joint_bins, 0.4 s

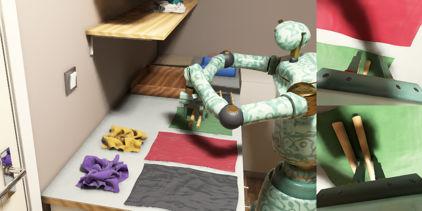R joints 108 10 -96 87 124 -102 21, 526 1 16, 1 0 -100, -100 5 -1, 21. L joints 94 30 -66 92 135 -140 20, 563 154 79, 0 0 -100, 100 -5 0, 40. Torso joints 194. Base. Camera 466 1579 740, 16 -91 -39, -98 -19 3

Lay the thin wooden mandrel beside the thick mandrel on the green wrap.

137 129 130 128 139 122 130 49 128 128 128 128 128 128 128 93 128 128 128 128
